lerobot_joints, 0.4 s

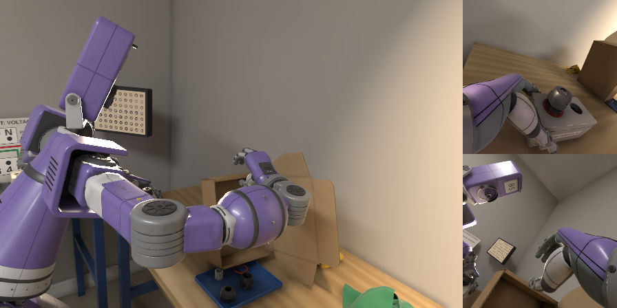R joints 101 93 -74 90 9 79 87, 409 -333 322, 23 84 -48, 11 47 87, 40, tips 15 20 124, 24 75 125, 6 74 125, -10 40 66. L joints 2 64 2 123 110 -35 6, 365 168 46, -17 -82 -54, -98 21 0, 94, tips 15 8 124, 24 -101 126, 6 -101 125, -10 -40 66. Torso joints 410. Base. Camera -155 -968 626, 61 74 -29, 78 -62 6
{"right_j1.pos": 101.5, "right_j2.pos": 93.4, "right_j3.pos": -74.1, "right_j4.pos": 90.3, "right_j5.pos": 9.2, "right_j6.pos": 78.5, "right_j7.pos": 87.1, "right_grip.pos": 41, "right_thumb_x.pos": 14.8, "right_thumb_y.pos": 19.6, "right_thumb_z.pos": 124.1, "right_index_x.pos": 23.6, "right_index_y.pos": 74.7, "right_index_z.pos": 125.1, "right_middle_x.pos": 5.8, "right_middle_y.pos": 74.0, "right_middle_z.pos": 125.3, "right_ring_x.pos": -9.9, "right_ring_y.pos": 40.2, "right_ring_z.pos": 65.9, "left_j1.pos": 2.3, "left_j2.pos": 64.0, "left_j3.pos": 2.3, "left_j4.pos": 123.3, "left_j5.pos": 110.5, "left_j6.pos": -35.2, "left_j7.pos": 5.7, "left_grip.pos": 98, "left_thumb_x.pos": 14.9, "left_thumb_y.pos": 7.5, "left_thumb_z.pos": 124.4, "left_index_x.pos": 23.9, "left_index_y.pos": -100.8, "left_index_z.pos": 125.6, "left_middle_x.pos": 6.5, "left_middle_y.pos": -101.5, "left_middle_z.pos": 125.1, "left_ring_x.pos": -9.9, "left_ring_y.pos": -40.4, "left_ring_z.pos": 66.1, "t1.pos": 410.4, "forward.pos": 0.0, "left.pos": 0.0, "turn_left.pos": 0.0}

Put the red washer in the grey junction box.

{"right_j1.pos": 100.5, "right_j2.pos": 91.4, "right_j3.pos": -74.4, "right_j4.pos": 91.5, "right_j5.pos": 9.0, "right_j6.pos": 75.6, "right_j7.pos": 85.2, "right_grip.pos": 36, "right_thumb_x.pos": 15.3, "right_thumb_y.pos": 22.6, "right_thumb_z.pos": 123.6, "right_index_x.pos": 23.6, "right_index_y.pos": 73.2, "right_index_z.pos": 125.1, "right_middle_x.pos": 5.8, "right_middle_y.pos": 72.0, "right_middle_z.pos": 124.8, "right_ring_x.pos": -9.9, "right_ring_y.pos": 40.2, "right_ring_z.pos": 65.3, "left_j1.pos": 2.3, "left_j2.pos": 64.0, "left_j3.pos": 2.3, "left_j4.pos": 123.3, "left_j5.pos": 110.5, "left_j6.pos": -35.3, "left_j7.pos": 5.7, "left_grip.pos": 98, "left_thumb_x.pos": 14.8, "left_thumb_y.pos": 7.6, "left_thumb_z.pos": 124.3, "left_index_x.pos": 23.9, "left_index_y.pos": -100.9, "left_index_z.pos": 125.6, "left_middle_x.pos": 6.4, "left_middle_y.pos": -101.9, "left_middle_z.pos": 125.0, "left_ring_x.pos": -9.9, "left_ring_y.pos": -40.4, "left_ring_z.pos": 65.6, "t1.pos": 410.4, "forward.pos": -0.2, "left.pos": -0.1, "turn_left.pos": 0.0}
